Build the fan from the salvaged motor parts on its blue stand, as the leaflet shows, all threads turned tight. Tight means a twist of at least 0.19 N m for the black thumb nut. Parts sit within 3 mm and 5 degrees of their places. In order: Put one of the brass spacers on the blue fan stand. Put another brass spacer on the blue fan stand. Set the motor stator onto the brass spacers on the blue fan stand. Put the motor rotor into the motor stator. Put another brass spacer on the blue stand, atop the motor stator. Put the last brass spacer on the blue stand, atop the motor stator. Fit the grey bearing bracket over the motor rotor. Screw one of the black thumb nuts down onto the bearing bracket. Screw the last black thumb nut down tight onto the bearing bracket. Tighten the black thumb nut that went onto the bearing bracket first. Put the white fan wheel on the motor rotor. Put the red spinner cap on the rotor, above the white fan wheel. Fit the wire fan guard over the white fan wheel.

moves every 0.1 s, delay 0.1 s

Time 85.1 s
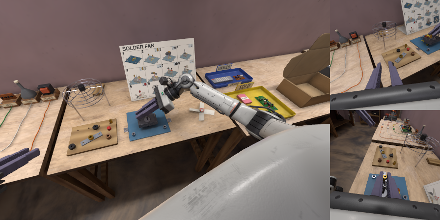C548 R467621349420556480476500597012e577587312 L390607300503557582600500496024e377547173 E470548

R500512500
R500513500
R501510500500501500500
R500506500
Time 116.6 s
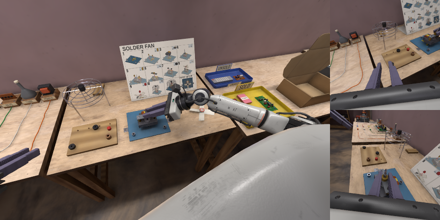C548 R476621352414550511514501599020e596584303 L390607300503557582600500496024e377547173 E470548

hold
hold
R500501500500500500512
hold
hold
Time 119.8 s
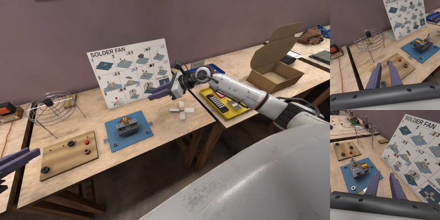C548 R482610372421557521525500597032e591577312 L390608300503557582600500496024e378547170 E470548

R500500500 B509500437
B508500445
B506500457
L499500499 B503500472
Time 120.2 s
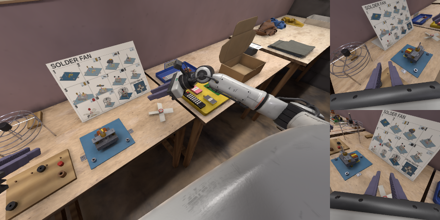C548 R482610372420557520525500597032e592577311 L390608300503558582600500496024e378547171 E470548

R499500499 B501500488
R498500499 L498499498
hold
L500500500
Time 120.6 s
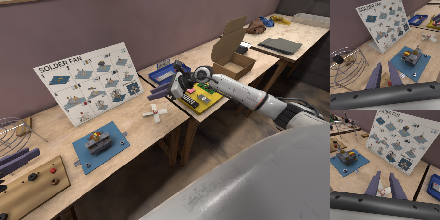C548 R481610372420557520525500597032e593578311 L390607300503557582600500496024e377547174 E470548

R500500500
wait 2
E507501
E529502
E561505
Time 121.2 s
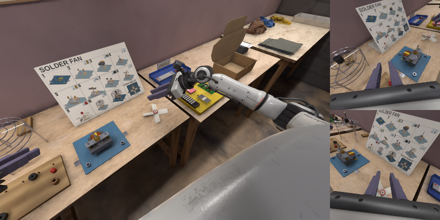C548 R483610372421557522526500596032e594578309 L391607302504557582600500495024e376547175 E471548

E594507
E616509
E622509
E609508
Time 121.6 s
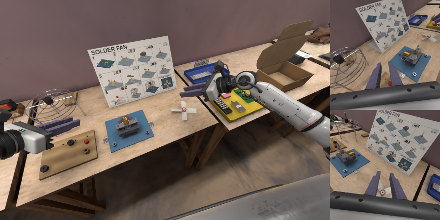C549 R530609370432557546556500583032e614577275 L419607333530557576593500463024e365547219 E490549

E579506
hold
hold
hold
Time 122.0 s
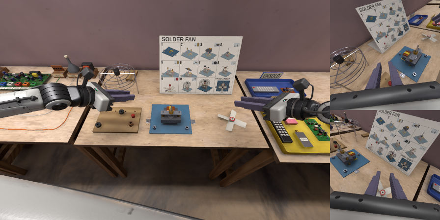C551 R582609348455557569584500554032e622577227 L466606357558557558571500430024e371546273 E513551

hold
hold
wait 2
L493504498497496503511
L485508496493492506500
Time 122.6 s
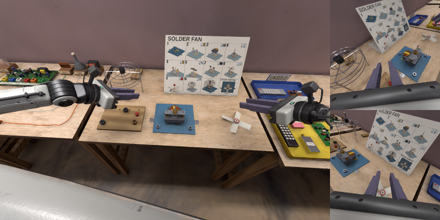C551 R583609347456557569585500553032e622577226 L467606357558557557570500429024e371546274 E513551

L480509494491489508500
L479510494490488508500
L479511494489488508500
L479511493489488508500
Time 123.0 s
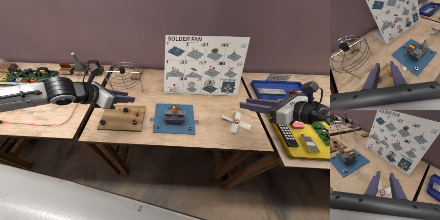C551 R583609347456557569585500553032e622577226 L459610355543570557580500440035e371545274 E513551

L479510492489488507500
L479510492488488507500
L479510492488488506500
L480510492488488505500
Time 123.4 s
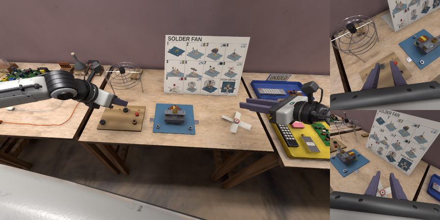C551 R583609347456557569585500553032e622577226 L449615351523584549591500458035e372546277 E513551

L479510492488488505500
L480510491487488505500
L480509490487488504500
L480509491487488503500
